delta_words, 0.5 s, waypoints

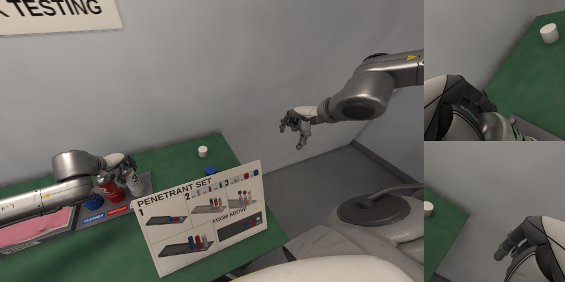R 271 363 393, 0 100 0, -26 0 97, 48, tips 11 7 134, 16 95 136, 7 47 80, -11 43 71. L -347 548 360, 0 100 0, -15 0 -99, 44, tips 14 -21 134, 25 -81 136, 7 -81 136, -12 -75 132. Base. Head -22 44. Camera 685, 0 70 72, 100 0 0

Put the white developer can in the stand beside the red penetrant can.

R right 0 close 1t500501500r500500500 L down 9 tipaway 0 open 3t500501500i500499500m500499500r500499500 B500500500
